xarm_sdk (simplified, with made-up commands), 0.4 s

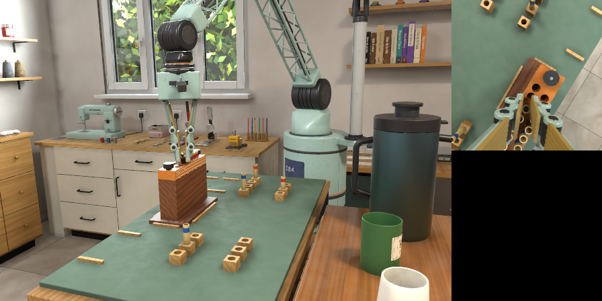R 821 244 207, 0 0 -100, 85 -53 0, 14. Base. Camera 1357 1271 453, -55 -81 -20, -83 56 -3
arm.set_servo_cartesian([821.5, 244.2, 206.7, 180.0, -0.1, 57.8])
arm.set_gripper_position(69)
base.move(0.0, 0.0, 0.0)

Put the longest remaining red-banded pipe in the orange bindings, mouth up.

arm.set_servo_cartesian([821.6, 244.1, 205.7, 179.9, -0.2, 57.8])
arm.set_gripper_position(141)
base.move(-0.1, 0.2, 0.0)
